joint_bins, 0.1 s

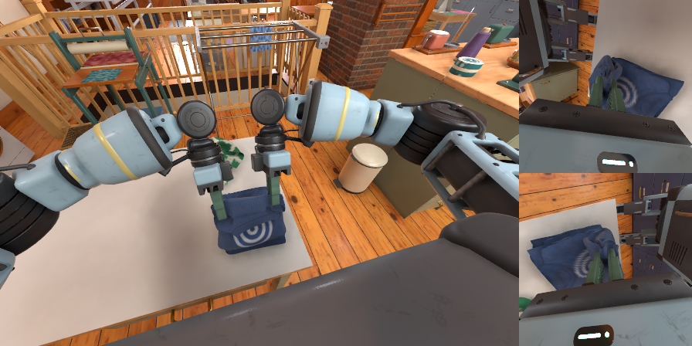R joints 108 31 -85 96 115 -101 -22, 405 -114 936, -54 7 -84, -84 -4 54, 10. L joints 105 14 -82 86 111 -102 -15, 403 14 933, -54 -4 -84, 84 -3 -54, 11. Torso joints 413. Base. Head -15 50. Camera 185 -20 1315, 62 -17 -77, -26 -97 0

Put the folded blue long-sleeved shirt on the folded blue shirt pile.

127 125 127 120 125 127 123 12 130 126 123 119 129 130 120 15 128 128 128 128 128 128
